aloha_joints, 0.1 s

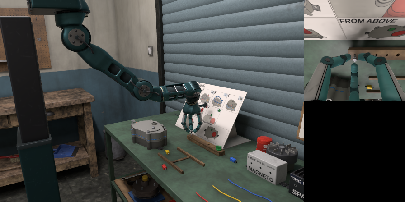R joints 7 41 50 37 -76 110, 626 1 58, -1 0 -100, -50 -86 0, 22, tips 0 -19 152, 17 10 153, -17 10 152. Torso joints 766. Base. Camera -109 -996 520, 44 87 -24, 89 -46 -5
[0.118, 0.724, 0.871, 0.653, -1.335, 1.912, 0.15, 0.000, -0.019, 0.152, 0.017, 0.010, 0.153, -0.017, 0.010, 0.152, 0.766, 0.000, 0.000, 0.000]

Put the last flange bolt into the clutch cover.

[0.118, 0.729, 0.815, 0.663, -1.292, 1.877, 0.15, 0.000, -0.019, 0.152, 0.016, 0.010, 0.153, -0.017, 0.010, 0.152, 0.766, 0.000, 0.000, 0.000]
